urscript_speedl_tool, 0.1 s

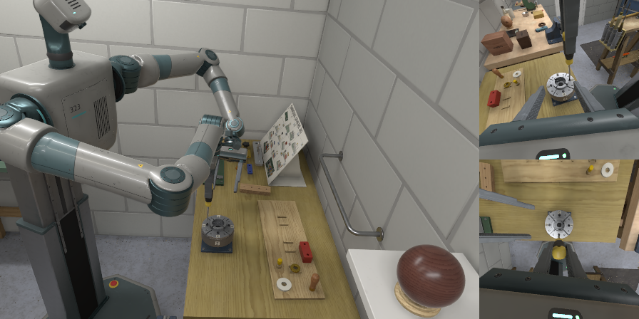R -42 792 1000, 0 100 0, -9 0 -100, 31. L 13 846 1095, -11 61 -78, -99 0 14, 75. Camera 1043, 5 54 84, 100 -8 0

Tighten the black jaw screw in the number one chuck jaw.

speedl(in_tool([0.000, 0.000, 0.000, 0.00, 0.01, 1.82]), a=5) # right
rq_move(213) # right
speedl(in_tool([0.000, 0.000, 0.000, 0.00, 0.00, 0.00]), a=5) # left
rq_move(106) # left
